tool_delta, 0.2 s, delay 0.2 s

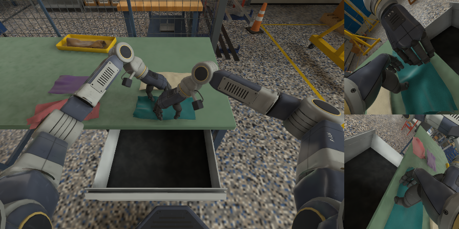R -15 497 373, -1 100 0, -100 -1 0, 44, tips 15 17 124, 21 76 125, 4 77 126, -13 76 122, -28 79 109. L -56 493 468, 2 100 0, -100 2 -1, 44, tips 15 -18 124, 21 -76 125, 4 -77 126, -13 -77 122, -28 -79 109. Base. Head 0 52. Camera 1374, 0 79 61, 100 0 0

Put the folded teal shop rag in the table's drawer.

R494506503500500500501t500500500i500500500m500500500r500500500l500500500 L496492504500500501501t500501500i500500500m500500500r500500500 B500500500
